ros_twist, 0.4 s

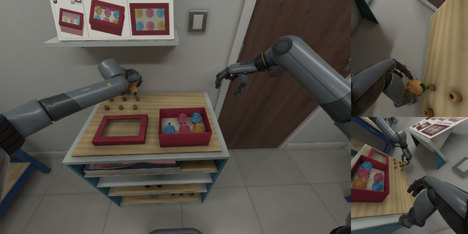R 621 -245 200, 8 15 -99, 53 83 17, 66, tips 17 5 123, 27 88 125, 6 88 125, -13 40 66. L 773 206 125, 41 30 -86, -76 64 -14, 23, tips 16 -19 123, 26 -73 125, 6 -44 69, -13 -40 60. Base. Head -2 45. Camera 132 -4 522, 71 -2 -71, -3 -100 0

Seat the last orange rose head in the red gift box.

right_twist: {linear: {x: 0.000, y: 0.000, z: 0.000}, angular: {x: 0.00, y: 0.00, z: 0.00}}
right_gripper: {position: 0.065}
right_thumb: {thumb_x: 0.000, thumb_y: 0.000, thumb_z: 0.000}
right_index: {index_x: 0.000, index_y: 0.000, index_z: 0.000}
right_middle: {middle_x: 0.000, middle_y: 0.000, middle_z: 0.000}
right_ring: {ring_x: 0.000, ring_y: 0.000, ring_z: 0.000}
left_twist: {linear: {x: -0.187, y: -0.017, z: 0.104}, angular: {x: 0.00, y: 0.00, z: 0.02}}
left_gripper: {position: 0.008}
left_thumb: {thumb_x: 0.000, thumb_y: 0.000, thumb_z: 0.000}
left_index: {index_x: 0.000, index_y: 0.000, index_z: 0.000}
left_middle: {middle_x: 0.000, middle_y: 0.000, middle_z: -0.008}
left_ring: {ring_x: 0.000, ring_y: -0.003, ring_z: -0.005}
cmd_vel: {linear: {x: 0.000, y: 0.000}, angular: {z: 0.000}}
head: {pan: 0.00, tilt: 0.00}
